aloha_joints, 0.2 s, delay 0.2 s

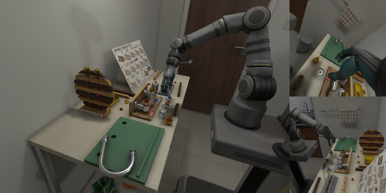R joints 71 24 62 112 22 60 -100, 411 6 160, -4 6 -100, 22 97 5, 46, tips 13 10 104, 20 69 105, 5 68 105. Torso joints 574. Base. Camera 303 693 493, 27 -83 -49, -94 -34 6
[1.246, 0.410, 1.074, 1.961, 0.392, 1.043, -1.746, 0.57, 0.013, 0.010, 0.104, 0.020, 0.069, 0.105, 0.005, 0.068, 0.105, 0.574, 0.000, 0.000, 0.000]

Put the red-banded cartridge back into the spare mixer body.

[1.064, 0.538, 1.092, 1.923, 0.148, 1.186, -1.969, 0.57, 0.013, 0.010, 0.104, 0.020, 0.069, 0.105, 0.005, 0.069, 0.105, 0.574, 0.000, 0.000, 0.000]
